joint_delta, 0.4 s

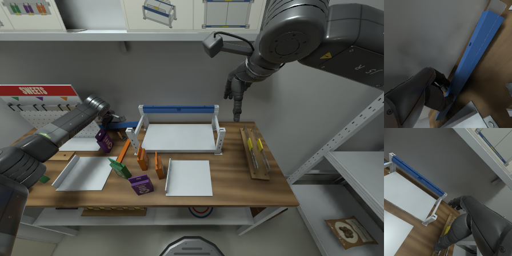R joints 122 40 -82 113 -97 94 -107, 455 -117 310, 0 0 -100, 100 0 0, 96, tips 15 -12 123, 21 106 124, 4 106 125, -13 107 122, -28 104 102. L joints 79 44 -72 58 40 -63 9, 668 484 45, -8 53 -84, -100 0 9, 10, tips 16 -36 122, 21 -60 124, 4 -61 124, -12 -59 122, -28 -61 109. Torso joints 229. Base. Head 0 37. Camera 131 1 522, 73 0 -68, 0 -100 0

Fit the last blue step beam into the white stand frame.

L511503505506505485491490t501486496i500512496m500503500r500502500l500502500 B500500500 E500500
